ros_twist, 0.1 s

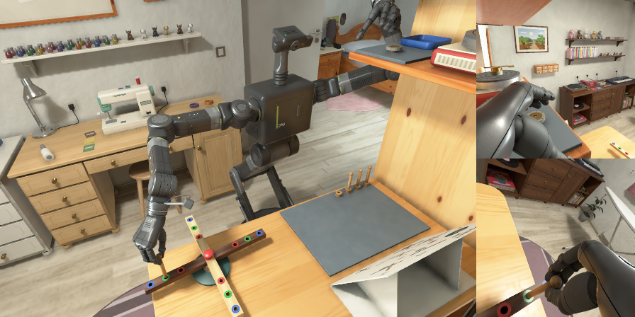R 379 -714 162, 5 -1 -100, 59 -81 4, 1, tips 15 37 124, 24 56 125, 6 49 125, -10 43 56, -22 41 51. L 332 113 680, 14 -74 -65, -88 21 -43, 96, tips 15 12 123, 21 -106 124, 4 -106 125, -13 -107 122, -28 -104 102. Base. Camera 968 -710 848, -75 37 -55, 48 88 -7

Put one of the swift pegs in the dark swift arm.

right_twist: {linear: {x: 0.007, y: 0.000, z: -0.019}, angular: {x: 0.00, y: 0.00, z: 0.00}}
right_gripper: {position: 0.000}
right_thumb: {thumb_x: 0.000, thumb_y: 0.000, thumb_z: 0.000}
right_index: {index_x: 0.000, index_y: 0.000, index_z: 0.000}
right_middle: {middle_x: 0.000, middle_y: 0.000, middle_z: 0.000}
right_ring: {ring_x: 0.000, ring_y: 0.000, ring_z: 0.000}
right_little: {little_x: 0.000, little_y: 0.000, little_z: 0.000}
left_twist: {linear: {x: 0.000, y: 0.000, z: 0.000}, angular: {x: 0.00, y: 0.00, z: 0.00}}
left_gripper: {position: 0.096}
left_thumb: {thumb_x: 0.000, thumb_y: 0.000, thumb_z: 0.000}
left_index: {index_x: 0.000, index_y: 0.000, index_z: 0.000}
left_middle: {middle_x: 0.000, middle_y: 0.000, middle_z: 0.000}
left_ring: {ring_x: 0.000, ring_y: 0.000, ring_z: 0.000}
left_little: {little_x: 0.000, little_y: 0.000, little_z: 0.000}
cmd_vel: {linear: {x: 0.000, y: 0.000}, angular: {z: 0.00}}
